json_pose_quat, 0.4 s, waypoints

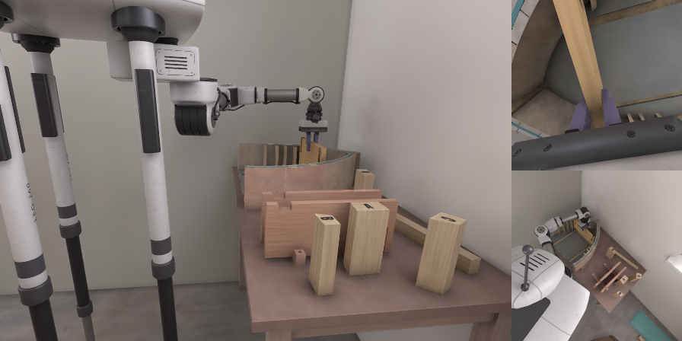R 759 173 169, 0 -1 -100, -97 26 0, 18. Base. Camera 110 -807 386, 36 89 -27, 93 -37 2
{"arm": {"position": [0.759, 0.173, 0.169], "rotation": [0.002, 0.609, -0.793, 0.003], "gripper": 0.018}, "base": [0.000, 0.000, 0.000]}

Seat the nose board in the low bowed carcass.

{"arm": {"position": [0.763, 0.171, 0.138], "gripper": 0.000}}
